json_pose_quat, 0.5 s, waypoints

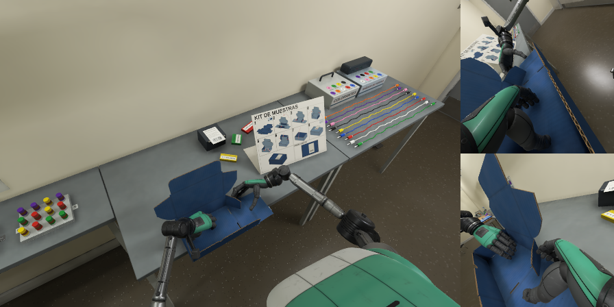R 557 -168 851, -39 76 -52, 90 43 -4, 76, tips 15 2 124, 21 95 125, 4 92 125, -12 93 122, -27 93 108. L 539 33 817, 16 -1 -99, -8 100 -2, 71, tips 14 -3 124, 21 -88 125, 4 -89 125, -12 -89 122, -28 -91 108. Base. Camera 129 196 1752, 57 -38 -73, -53 -85 3
{"right": {"position": [0.557, -0.168, 0.851], "rotation": [0.423, -0.475, -0.732, -0.245], "gripper": 0.076, "thumb": [0.015, 0.002, 0.124], "index": [0.021, 0.095, 0.125], "middle": [0.004, 0.092, 0.125], "ring": [-0.012, 0.093, 0.122], "little": [-0.027, 0.093, 0.108]}, "left": {"position": [0.539, 0.033, 0.817], "rotation": [0.081, -0.042, 0.996, -0.009], "gripper": 0.071, "thumb": [0.014, -0.003, 0.124], "index": [0.021, -0.088, 0.125], "middle": [0.004, -0.089, 0.125], "ring": [-0.012, -0.089, 0.122], "little": [-0.028, -0.091, 0.108]}, "base": [0.000, 0.000, 0.000]}

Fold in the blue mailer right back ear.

{"right": {"position": [0.531, -0.165, 0.851], "rotation": [0.388, -0.357, -0.838, -0.143], "gripper": 0.087, "thumb": [0.015, -0.005, 0.124], "index": [0.021, 0.100, 0.125], "middle": [0.004, 0.098, 0.125], "ring": [-0.013, 0.099, 0.122], "little": [-0.028, 0.099, 0.106]}, "left": {"position": [0.540, 0.036, 0.800], "rotation": [0.073, -0.038, 0.996, -0.013], "thumb": [0.016, -0.004, 0.125], "index": [0.021, -0.090, 0.125], "little": [-0.027, -0.091, 0.109]}}
